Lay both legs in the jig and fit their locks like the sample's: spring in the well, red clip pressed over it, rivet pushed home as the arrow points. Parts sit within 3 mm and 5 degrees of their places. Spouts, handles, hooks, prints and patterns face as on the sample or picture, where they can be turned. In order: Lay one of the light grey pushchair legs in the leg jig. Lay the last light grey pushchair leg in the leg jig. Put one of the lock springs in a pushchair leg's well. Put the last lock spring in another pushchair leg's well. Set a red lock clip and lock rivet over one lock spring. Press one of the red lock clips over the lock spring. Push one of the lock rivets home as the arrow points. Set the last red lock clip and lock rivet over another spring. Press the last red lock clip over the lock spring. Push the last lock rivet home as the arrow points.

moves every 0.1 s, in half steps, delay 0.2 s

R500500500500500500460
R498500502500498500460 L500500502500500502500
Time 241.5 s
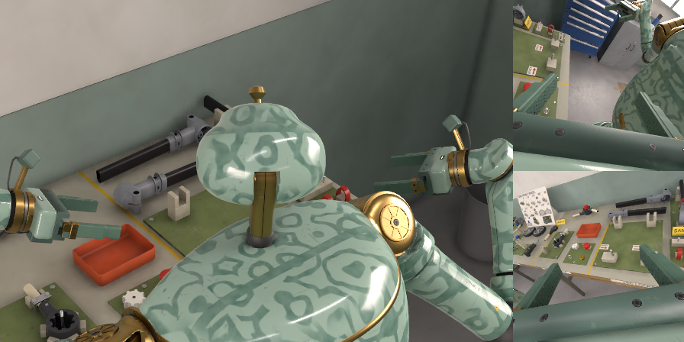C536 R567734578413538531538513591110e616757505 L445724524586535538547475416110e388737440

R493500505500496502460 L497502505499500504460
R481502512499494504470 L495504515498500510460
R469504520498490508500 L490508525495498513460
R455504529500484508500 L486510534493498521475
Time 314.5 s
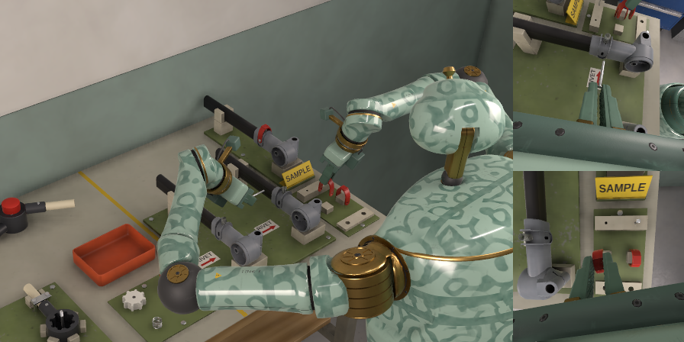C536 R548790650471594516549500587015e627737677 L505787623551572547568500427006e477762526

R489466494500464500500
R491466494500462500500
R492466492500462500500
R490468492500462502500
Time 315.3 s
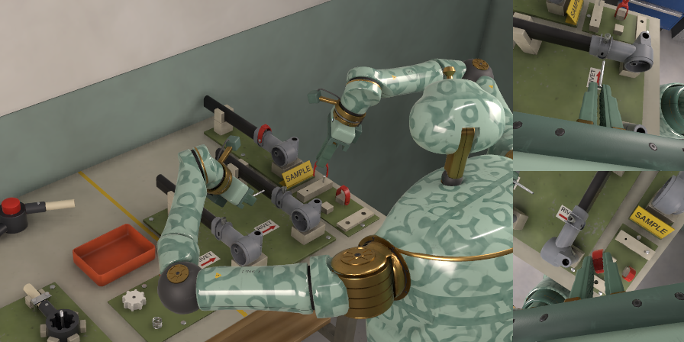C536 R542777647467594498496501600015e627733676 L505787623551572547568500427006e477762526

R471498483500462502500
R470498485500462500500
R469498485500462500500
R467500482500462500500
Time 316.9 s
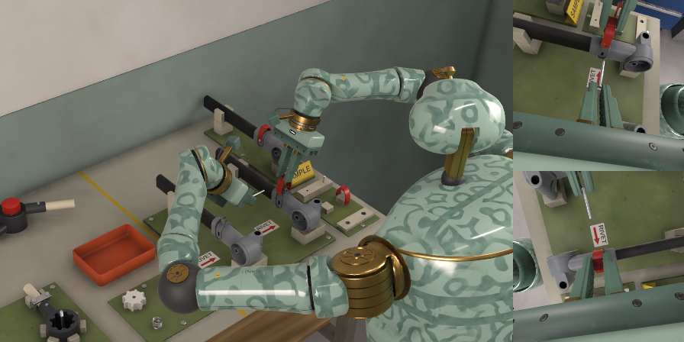C536 R523784637476594475431501573015e607737670 L505787623551572547568500427006e477762526

R500502500 L503502503
R502506500 L507508504
R502512500 L510516508
R502514500 L514522511500502500500
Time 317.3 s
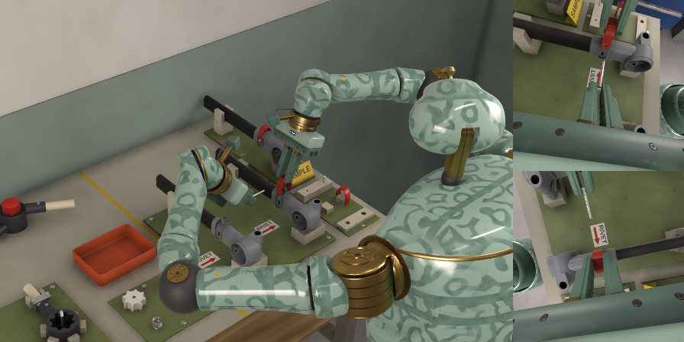C536 R523785637476594475431502573015e607737670 L506788623551572547568500427006e477763526

R500516500 L519528516
R500516500 L521530517
R500520500 L519532516500502502500
R500516500 L515530514
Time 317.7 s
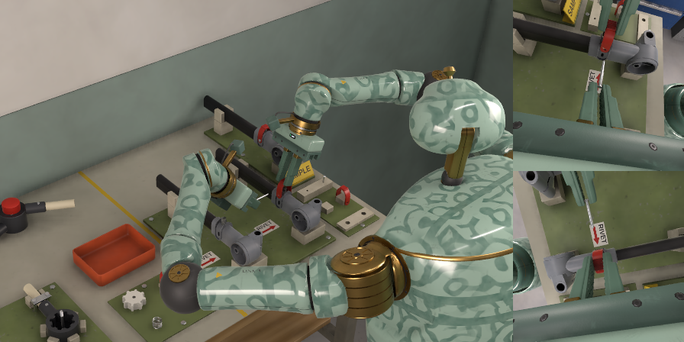C536 R523787637476594475431501573015e607739670 L509794626552572547567500426006e478766529

R502512498 L512526509
L509520506
L505512503
R503504497 L503506503
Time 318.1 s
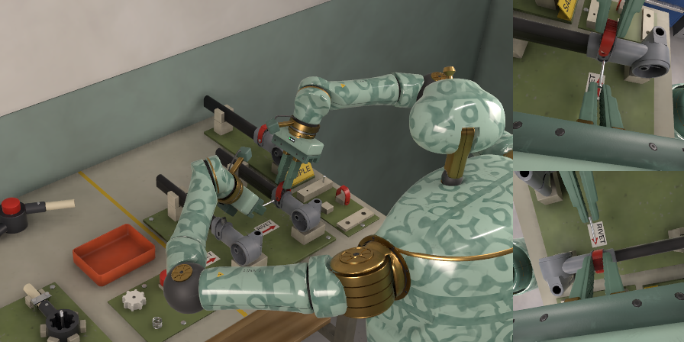C536 R523789638475594476431501573015e607740670 L512799629552572546567500425006e479769531

L502502500
hold
hold
hold
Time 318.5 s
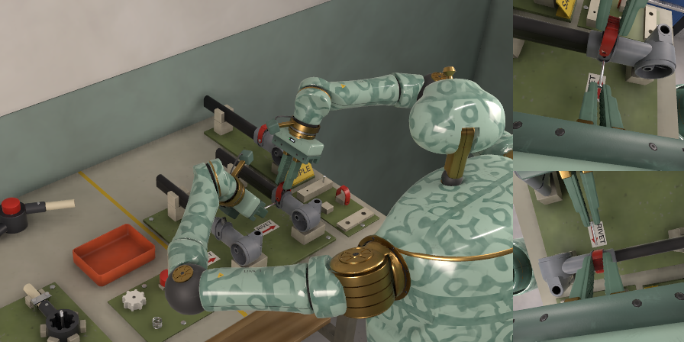C536 R523789638475594476431501573015e607740670 L512800629552572546567500425006e479769532

R503506497
R503510497
R503512497
R503514497
R502514498
R502512498
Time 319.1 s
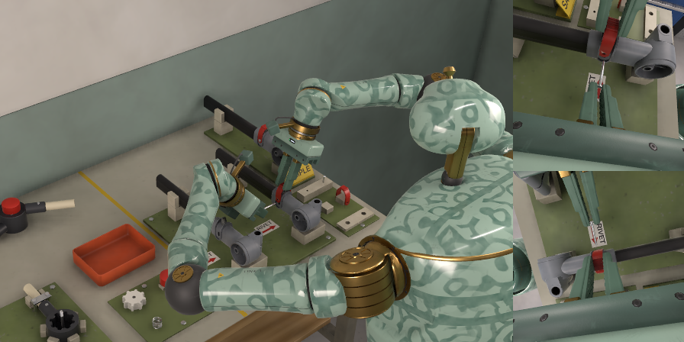C536 R523790637476594476431501573015e607741670 L512800629552572546567500425006e479769532

hold
hold
hold
L502500502
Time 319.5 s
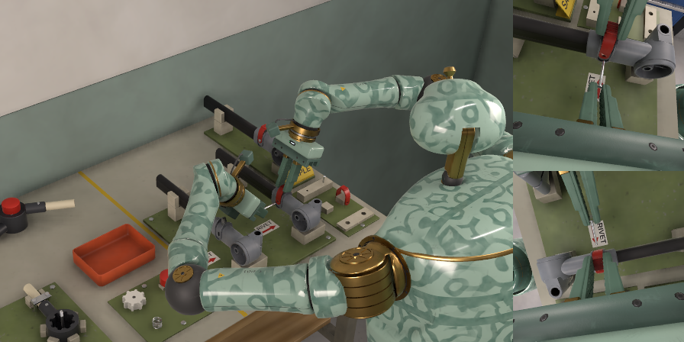C536 R523791637476594475431501573015e607741670 L512800629551572546567500425006e479769532

L505500505500500498500
L507500506
L507500506
L505500505
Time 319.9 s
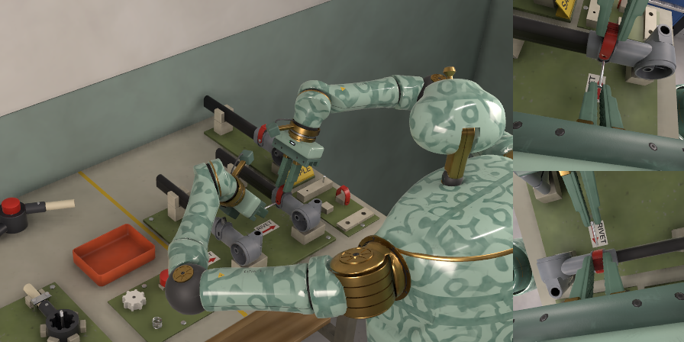C536 R523791637476594475431501573015e607741670 L513800630552572546567500425006e479769532

L505500505
L505500505
L507500506
L508498508
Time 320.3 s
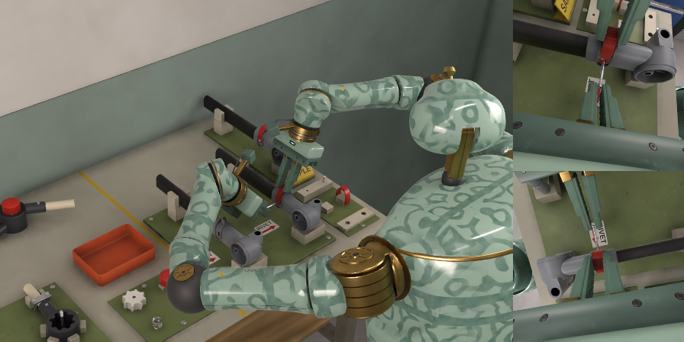C536 R523791637476594475431501573015e607741670 L514801631552572546567500425006e479770533

L510498508
L510500508
L510500508
hold
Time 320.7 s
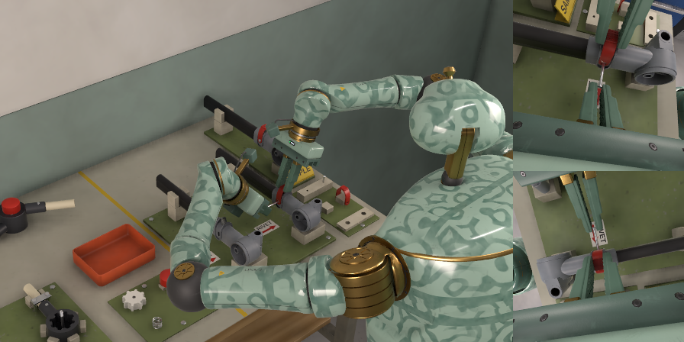C536 R523791637476594476431501573015e607741670 L515800631552572546567500426006e480770534

L507500506
hold
hold
hold
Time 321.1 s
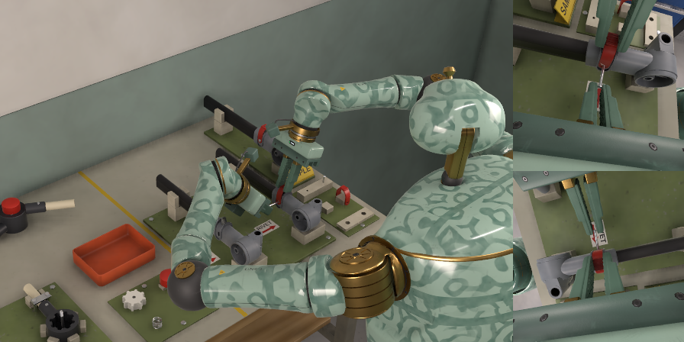C536 R523791637476594476431501573015e607741670 L515800632552572546567500426006e480770535

L509500504
L513500507
L514500509
L516500510
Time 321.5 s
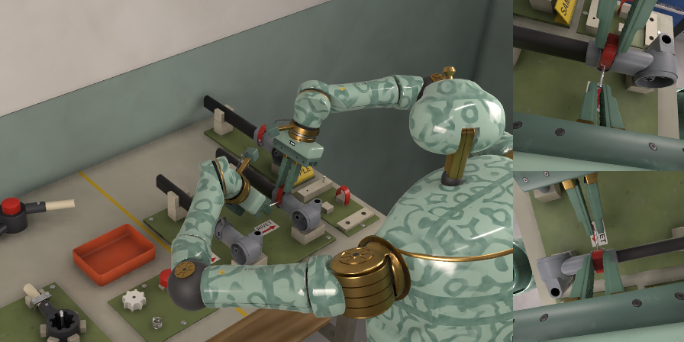C536 R523791637476594476431501573015e607741670 L516801633552572546567500426006e480770535

L516500510
L516500510
L514500511
L514500511
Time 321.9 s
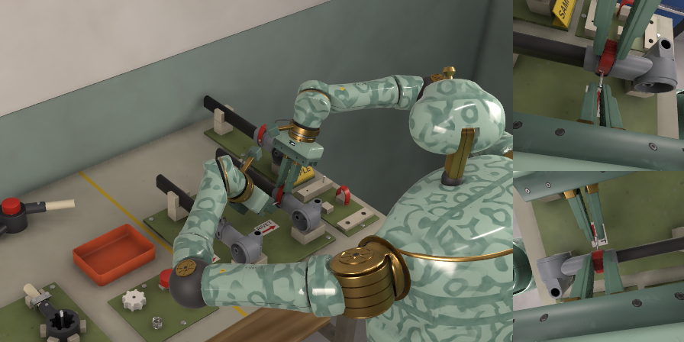C536 R523791637476594476431501573015e607741670 L518801634552572546567500426006e480770537

L514500511
L514500509
L514500509
L512500509
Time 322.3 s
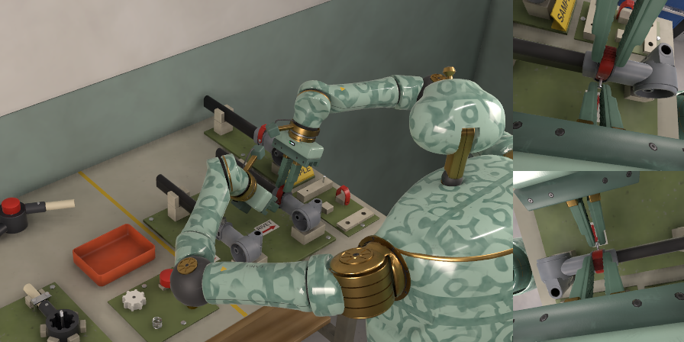C536 R523791637476594476431501573015e607741670 L519801635552572546567500426006e481770539

hold
hold
L507500504
hold
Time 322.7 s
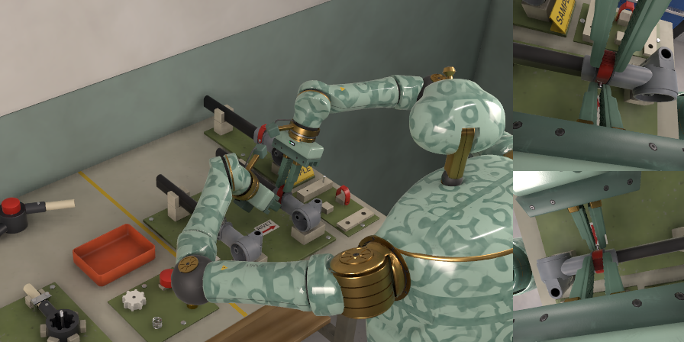C536 R523791637476594476431501573015e607741670 L520801636552572546567500426006e481770539

hold
L505500503
R500504500500502500516 L504500501500500500510
R505496503 L502500500500500500508
R512482509500504500500 L498500500
R525464518500512500500 L497498495
R537456527500518500500 L495498493498500502500
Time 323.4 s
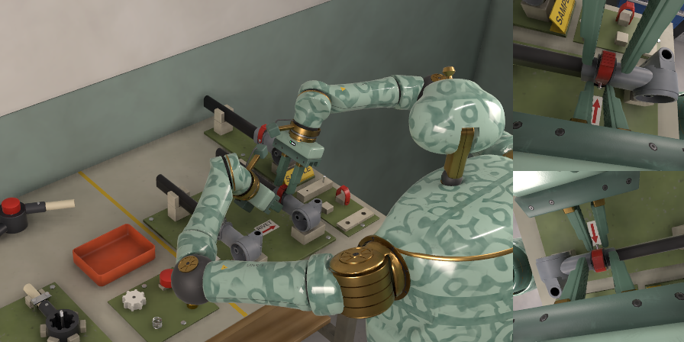C536 R525789639476594476433501575031e608740671 L520801636552572546567500425015e481770539

R549458537500524500500 L492498490492500507500
R560464546502530500500 L490498490489500512500
R568476554500534500500 L492498492484500519500
R575484560500536500500 L493498492478500524486
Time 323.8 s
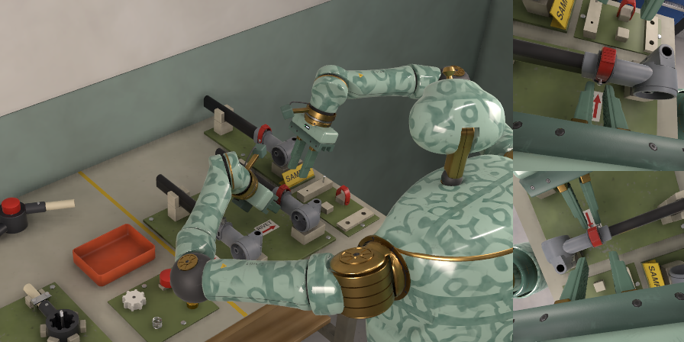C536 R535781647471594482449501586031e620736675 L518801634547577542567500425014e480768540

R577492560500536498500 L495498495476498527500
R577492560500538498500 L498498498475498529500
R577492558500538500500 L500498498475500529500
R577492560500536500500 L500498500476500527500
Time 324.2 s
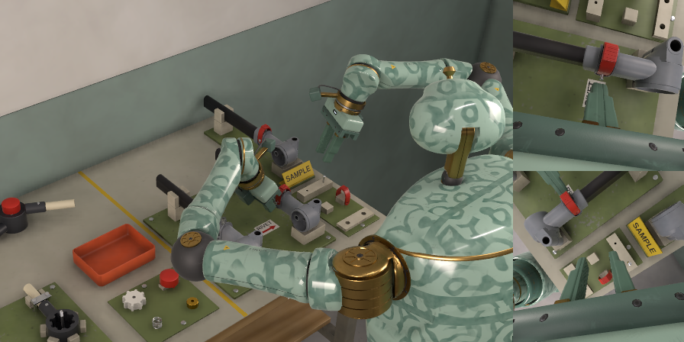C536 R551779660468594491474501597031e639736678 L517801634530591528567500426000e481758547

R577494560500536498500 L502496502479500522500
R577494560500538498500 L505496503484500517500
R579492560500538498500 L509498506492500510500
R579492560500538500500e574498481 L510498508
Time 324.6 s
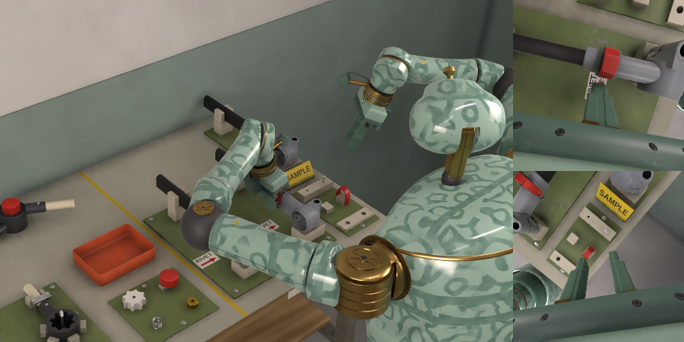C536 R565778672466594499498501600031e656737677 L517800634517597515567500426000e485749557

R575492558500536500500 L512500509
R574492555500536498500 L516498512
R577494558500536498500 L516498512
R577494560502536500500 L512498509
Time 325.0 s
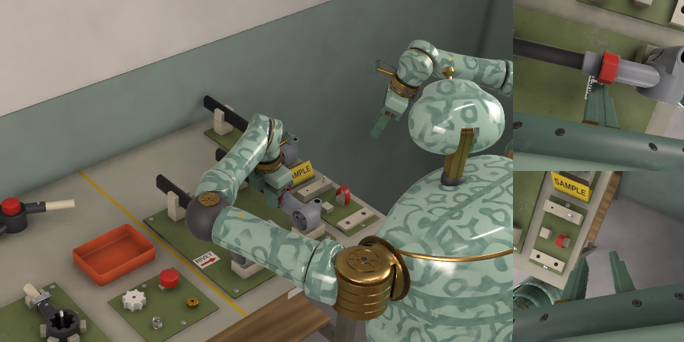C536 R581776684467594508525501597031e671738673 L519800635515598514568500426000e486748560

R570492554502532500500
R561494546500528498500
R544496532500520498500
R528498521500512500500
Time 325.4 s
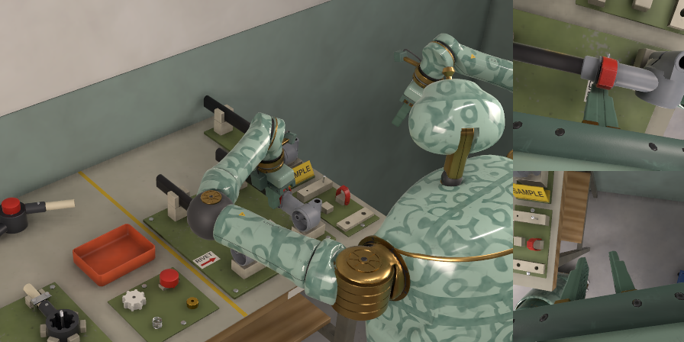C536 R597775696471594516549500587031e681740668 L519800636514598513568500426000e487748560

R514498509500506500500
R507500504
hold
hold
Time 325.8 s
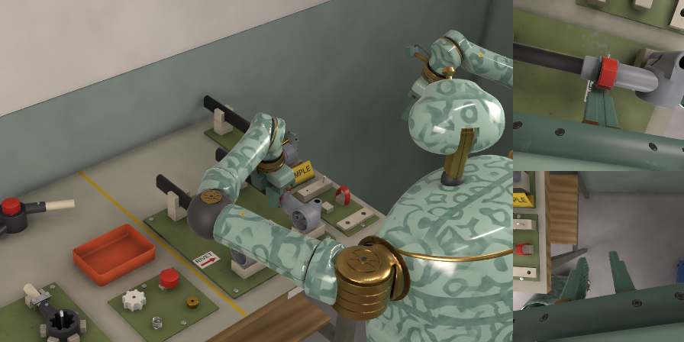C536 R600774698472594517552500585031e683741667 L519800636514598513568500426000e487748560

hold
hold
R502502502
R503502503
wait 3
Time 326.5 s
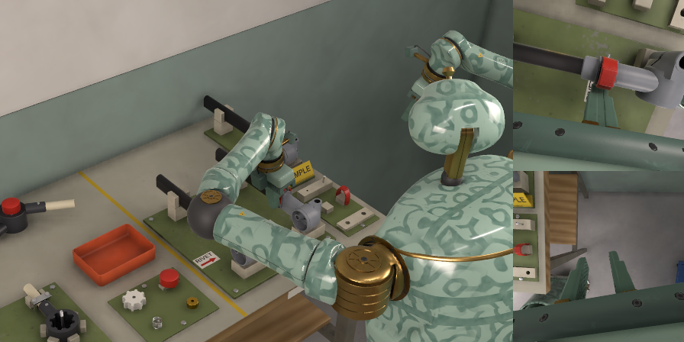C536 R600775698472594517552500585031e683741667 L519800636514598513568500426000e487748560

R502500500 L507496504
L504496501502500498500
L497490495
L490480488500500498500
L483466482
L481456484500502500524
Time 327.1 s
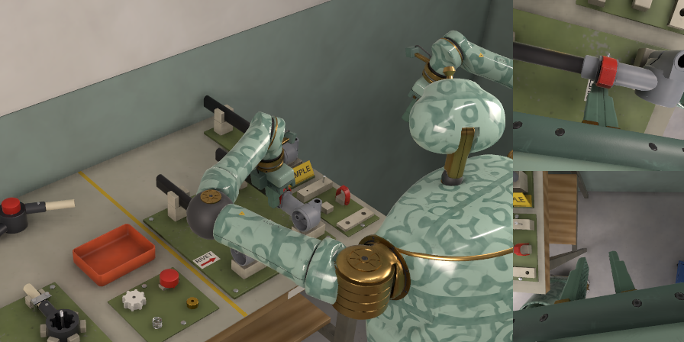C536 R600775699472594517552500585031e683741667 L518799635514598513568500426000e486747559

L486450489497506503500
L493450492496512509500
L498460500495520513500
L501470504494528517500
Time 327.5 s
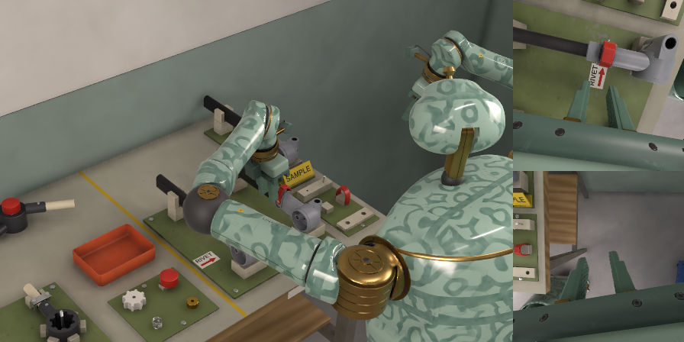C536 R600775699472594517552500585031e683741667 L515788632511599511563502422024e485740557

L503478507492532519500
L503480507491532521500
L505480507493530521500
L505480507493530521500
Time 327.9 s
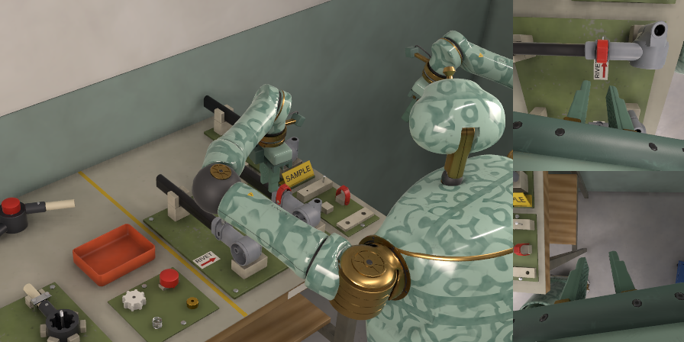C536 R600775699472594517552500585031e683741667 L515784634500600505546504411024e490731563

L502480509493532521500
L502480509493532521500
L504480509493532521500
L504480511491532521500
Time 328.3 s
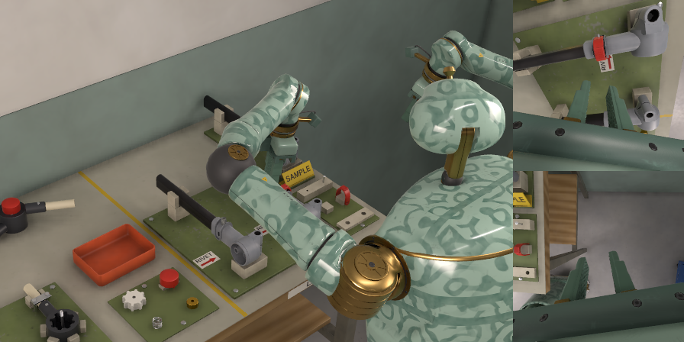C536 R600775699472594517552500585031e683741667 L516780636486599501524505403024e496724567

L505482513494532519500
L509486516496532520500
L516492522500534518500e523490517
L522498529503534515500e518500518
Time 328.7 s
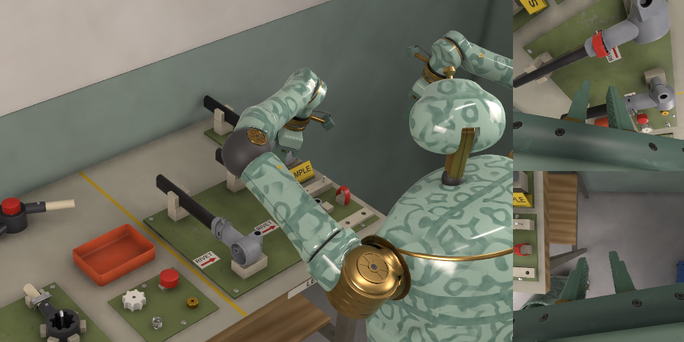C536 R600775699472594517552500585031e683741667 L517776639470595503496502400024e503718571

L529504535507534514500
L532508540509534514500
L536512543509536514500
L538512543512536513500
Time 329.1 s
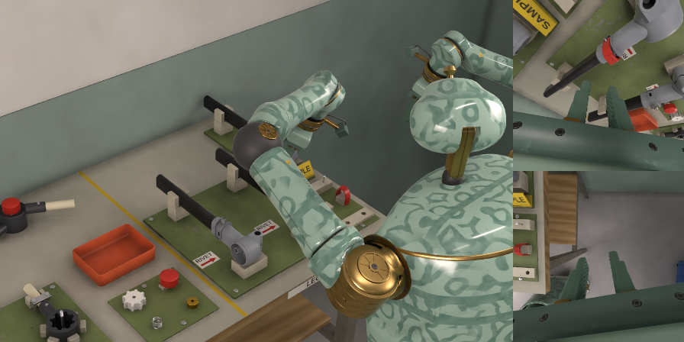C536 R600775699472594517552500585031e683740667 L523777647462591516471504404024e507718575

L538510543512536513500
L538510543512536513500
L536510541510534512500
L536510541510534512500
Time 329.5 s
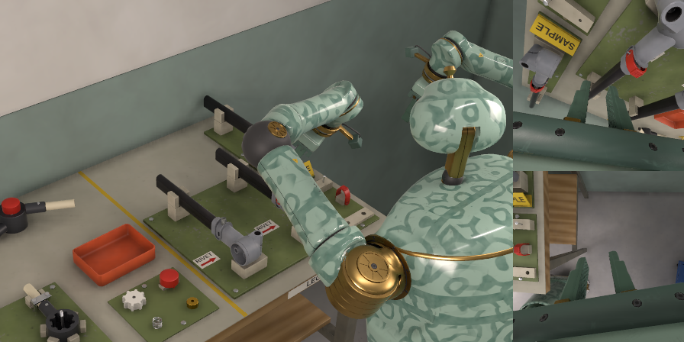C536 R600775699472594517552500585031e683741667 L530779655460586531449507414024e512720579

L538508543509536514500
L540510544509536514500
L540510542510536512500
L536510541512536513500e509522514
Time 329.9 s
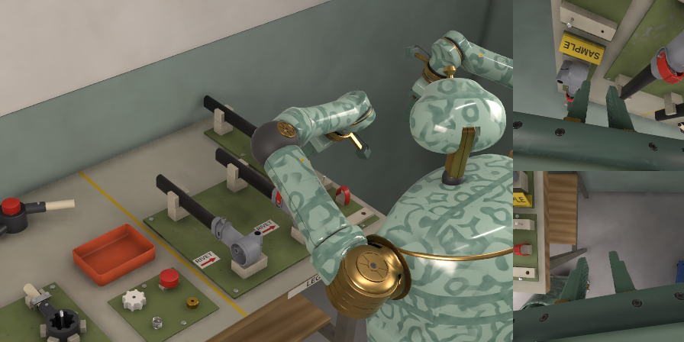C536 R600775699472594517552500585031e683740667 L539782664462580546428506431024e516722583

L535516536510532512500e506526511
L530526531508528510500
L523536524507524508500
L519544516507520506500
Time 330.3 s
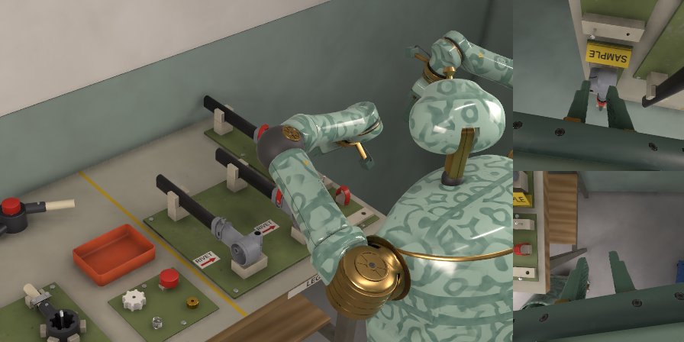C536 R600775699472594517552500585031e683741667 L547787673469573561412502452024e518728586

L514548511505514505500
L509546506503510505500
L507534504502508502500
L503520503502506500500
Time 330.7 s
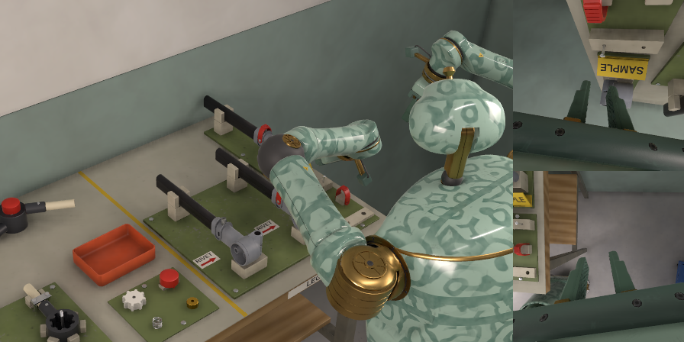C536 R600775699472594517552500585031e683741667 L549796675472570565408500460024e518734588

L502508500
hold
hold
L500502498
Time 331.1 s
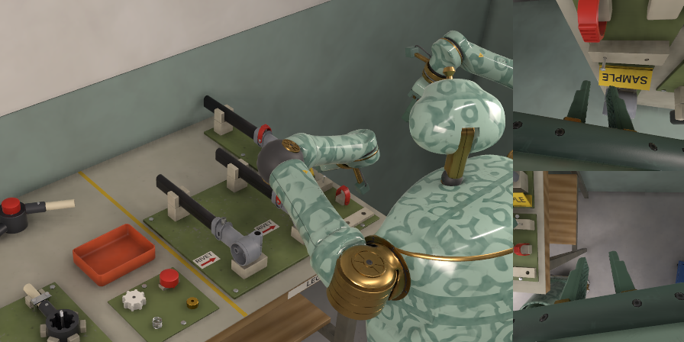C536 R600775699472594517552500585031e683741667 L550798676474570567407500463024e518736588

L500506498
L500514500500500502500
L500518500
L500520498
L500520498
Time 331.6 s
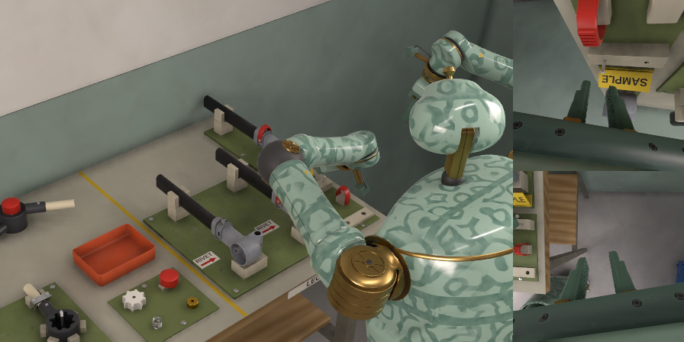C536 R600775699472594517552500585031e683741667 L550801676473570566407500463024e519738589

L500516498502498500500
L500510500
hold
hold
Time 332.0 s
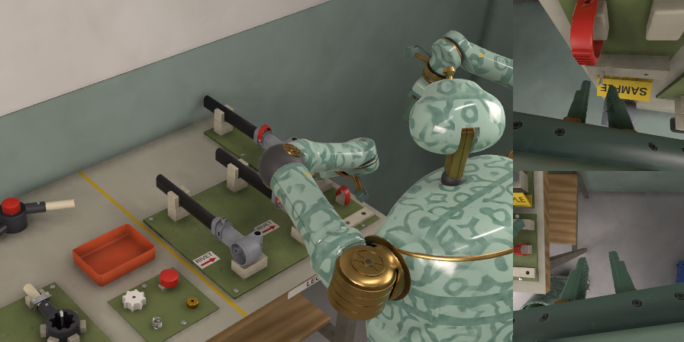C536 R600775699472594517552500585031e683741667 L550805676472569567408500462024e519740589

L500498498500502500476
hold
L500498498500500500500
hold
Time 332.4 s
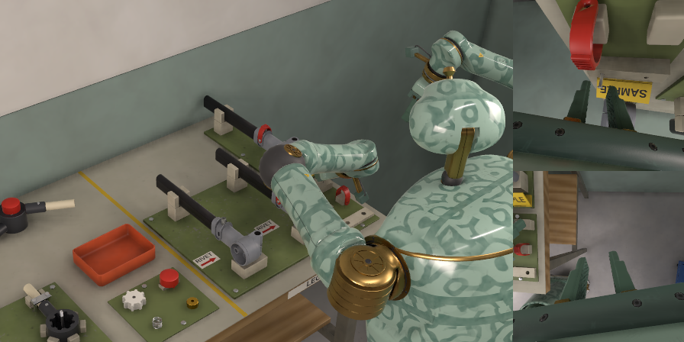C536 R600775699472594517552500585031e683741667 L550805676473569567407500463006e519740589

hold
hold
L500494500
L500488500
L500478498
